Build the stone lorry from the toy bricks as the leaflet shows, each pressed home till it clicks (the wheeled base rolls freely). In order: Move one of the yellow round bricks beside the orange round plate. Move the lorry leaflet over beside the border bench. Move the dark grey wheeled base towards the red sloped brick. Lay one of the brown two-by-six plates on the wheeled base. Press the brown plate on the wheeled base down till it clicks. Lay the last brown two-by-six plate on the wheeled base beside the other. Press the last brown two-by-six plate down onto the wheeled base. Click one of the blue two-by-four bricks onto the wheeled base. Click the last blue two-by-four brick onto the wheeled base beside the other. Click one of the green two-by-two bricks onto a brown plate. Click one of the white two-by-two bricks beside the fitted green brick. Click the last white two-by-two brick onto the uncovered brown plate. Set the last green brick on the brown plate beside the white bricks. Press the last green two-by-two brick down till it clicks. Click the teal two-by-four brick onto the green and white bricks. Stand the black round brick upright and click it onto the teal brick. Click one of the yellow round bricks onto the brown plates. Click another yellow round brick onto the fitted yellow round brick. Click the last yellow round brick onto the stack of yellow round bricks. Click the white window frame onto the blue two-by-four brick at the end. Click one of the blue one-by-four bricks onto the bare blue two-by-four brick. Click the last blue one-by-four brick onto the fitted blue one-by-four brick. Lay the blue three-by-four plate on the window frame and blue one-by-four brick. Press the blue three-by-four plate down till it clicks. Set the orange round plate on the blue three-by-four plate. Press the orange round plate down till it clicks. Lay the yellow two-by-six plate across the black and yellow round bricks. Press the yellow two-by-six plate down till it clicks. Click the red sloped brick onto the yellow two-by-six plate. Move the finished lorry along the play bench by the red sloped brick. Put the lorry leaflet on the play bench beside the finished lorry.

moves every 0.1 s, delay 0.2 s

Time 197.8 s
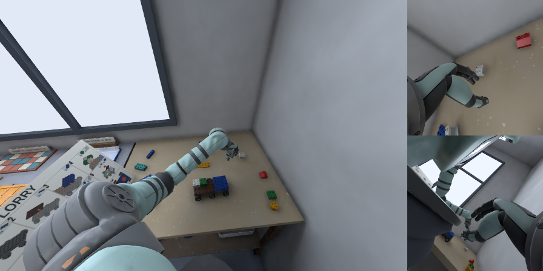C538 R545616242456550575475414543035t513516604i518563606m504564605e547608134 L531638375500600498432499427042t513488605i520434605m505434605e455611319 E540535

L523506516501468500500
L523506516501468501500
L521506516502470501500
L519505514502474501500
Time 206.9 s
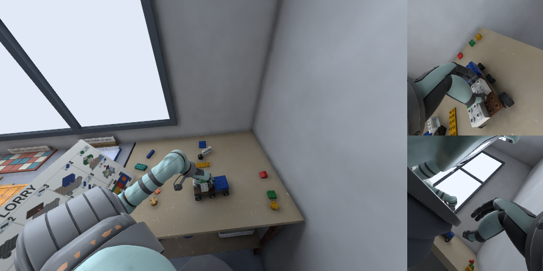C538 R545616242456550575475414543035t513516604i518563606m504564605e547607134 L493640333501600499401501485026t514481604i520442605m505441605e413615290 E540535

hold
hold
Lt500484496
hold
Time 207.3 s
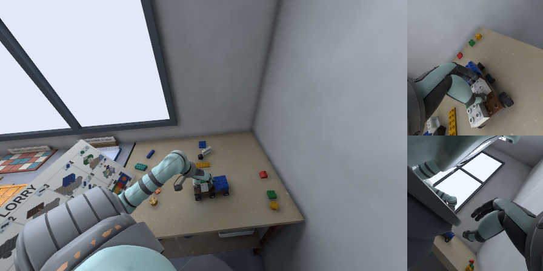C538 R545616242456550575475413543035t513516604i518563606m504564605e547608134 L493640333501600500401501485026t514481604i520442605m505441605e413615290 E540535

hold
L500499500
L500498500
L499498500
L499497500
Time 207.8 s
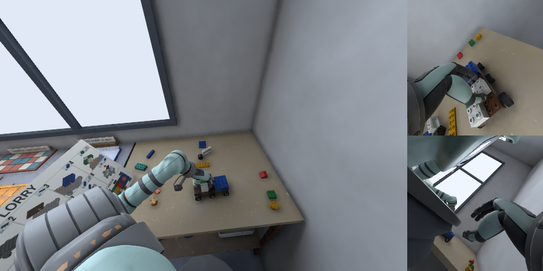C538 R545616242456550575475413543035t513516604i518563606m504564605e547608134 L493640333501600499401501485026t513481604i520442605m505441605e413615290 E540535

hold
L500499500
L500501500
L500502500
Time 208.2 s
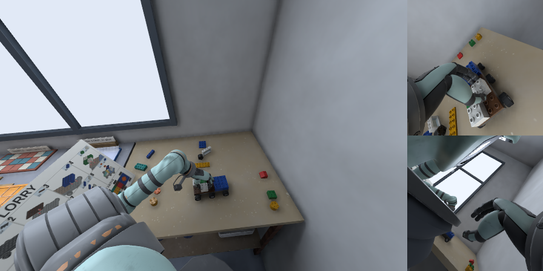C538 R545616242456550575475414543035t513516604i518563606m504564605e547607134 L493640333501600499401501485026t513481604i520442605m505441605e413614290 E540535

hold
hold
hold
hold
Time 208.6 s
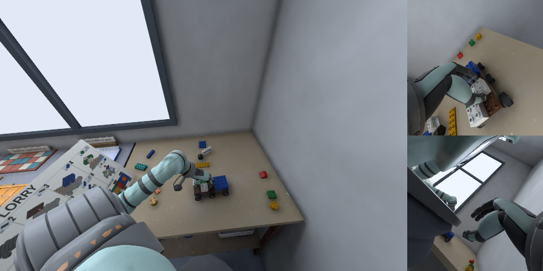C538 R545616242456550575475413543035t513516604i518563606m504564605e547608134 L493640333501600499401501485026t513481604i520442605m505441605e413615290 E540535

hold
L500499500
L500498500
L500498500
L499497500e502502497
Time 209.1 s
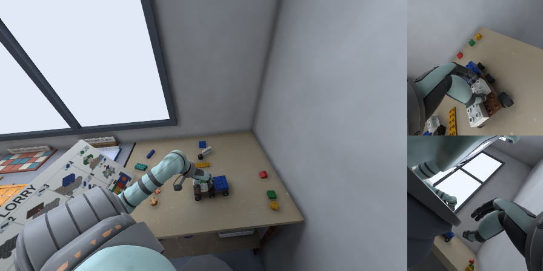C538 R545616242456550575475413543035t513516604i518563606m504564605e547608134 L493640333501600499401501485026t513481604i520442605m505441605e413614290 E540535

Le502503496
L500499499
L500501500500499500500
L500502500
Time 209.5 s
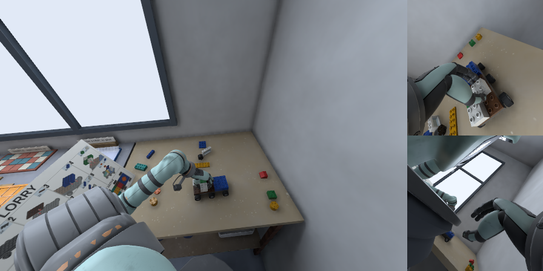C538 R545616242456550575475414543035t513516604i518563606m504564605e547608134 L492640333501600499401501485026t513481604i520442605m505441605e414615289 E540535

hold
hold
hold
hold
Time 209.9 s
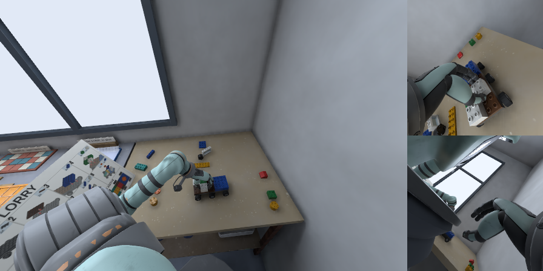C538 R545616242456550575475413543035t513516604i518563606m504564605e547608134 L492640333502600499401501484026t512481604i520442605m505441605e414616289 E540535

hold
L500500500t502476492i498514496m500510496
L500501500t503472490i498516495m500513495
L500504500t503471489i498517495
L500507500
L500509500
L500509500
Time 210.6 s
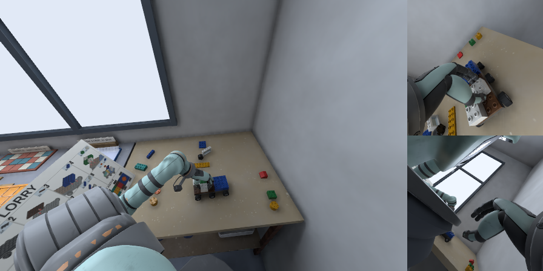C538 R545616242456550575475413543035t513516604i518563606m504564605e547608134 L492641333502600499401502484025t513480604i521442605m506441604e414616289 E540535

hold
L499509500
hold
hold
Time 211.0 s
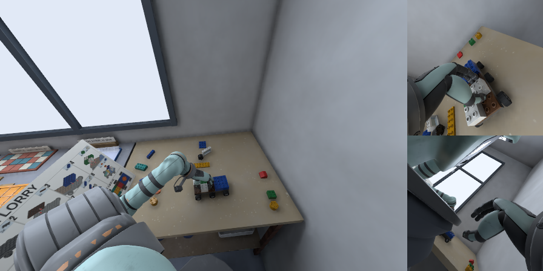C538 R545616243456550575475413543035t513516604i518563606m504564605e547608135 L493642334502600500401502484025t512480604i521442605m506441604e414616289 E540535

hold
hold
L499510500
L499512500
L499514500
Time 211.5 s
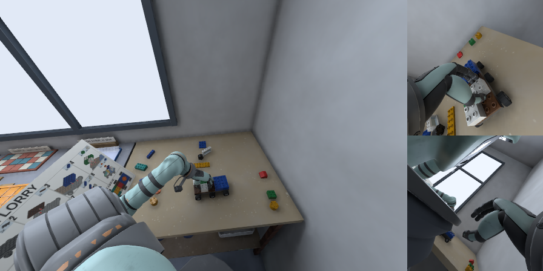C538 R545616242456550575475413543035t513516604i518563606m504564605e547608135 L493642334502600500401502484025t512480604i521442605m506441604e414616289 E540535

hold
hold
hold
hold
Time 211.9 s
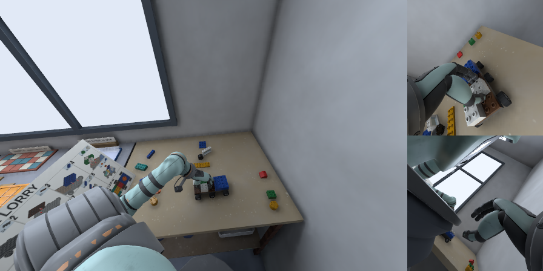C538 R545616243456550575475413543035t513516604i518563606m504564605e547608135 L493642334502600500401502484025t512480604i520442605m506441604e414616289 E540535

hold
L500506500t502485496i499508498m499507498
L500500500500500500500t501500500i500501500m500501500
L501499500t500501500i500499500m500499500
Lt500501500i500498500m500498500
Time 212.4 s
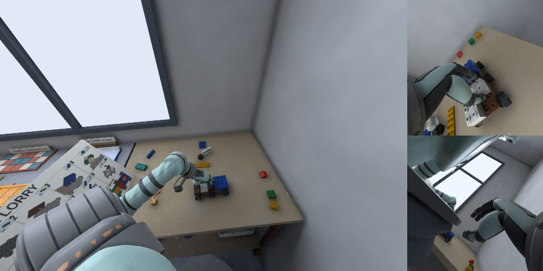C538 R545616242456550575475413543035t513516604i518563606m504564605e547608135 L492642334501600500401501484025t512480604i520443605m506441604e414616289 E540535

Lt499500500i500497500m500497500
Lt500501500i500497500m500497500
Lt500506500i500492500m500494500
Lt501507500i500492500
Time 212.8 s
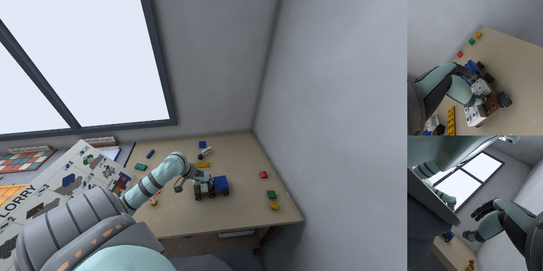C538 R545616242456550575475414543035t513516604i518563606m504564605e547608134 L493641333502600500401502484030t512483604i520440605m506439605e414616288 E540535

Li499493500m500497500
L500498500t501501500i499496500
L500493500
L500488500i500501500
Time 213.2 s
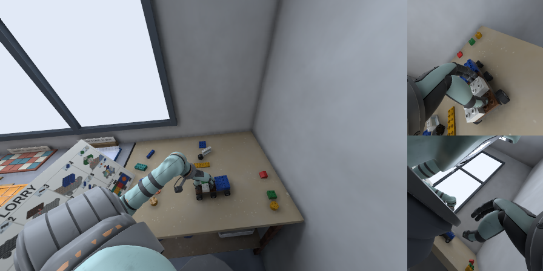C538 R545616242456550575475414543035t513516604i518563606m504564605e547608134 L493641333502600500401502484043t512489604i520433605m506433605e414616288 E540535

L500485499i500502500
L500485499i500503500
L500491500
hold
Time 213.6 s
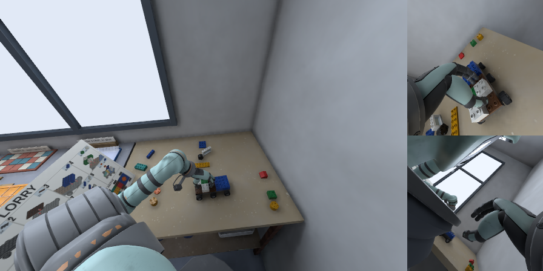C538 R545616242456550575475414543035t513516604i518563606m504564605e547608134 L493637333502600500401502484042t513488604i520432605m506434605e413614290 E540535

hold
Lm500500501
Lt500502501i500497501m499504499
Lt500509501i498489501m498514491
Lt500517500i496483500m499525476
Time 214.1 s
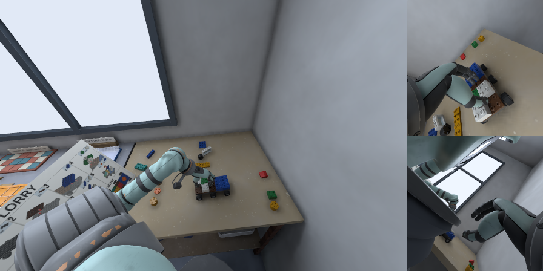C538 R545616242456550575475414543035t513516604i518563606m504564605e547608134 L493635333502600500401502484042t513488604i520434605m506434605e412613292 E540535

Lt500519499i494484499m500525465
Lt500515498i495487497m502514470
Lm501505481
Li499497499
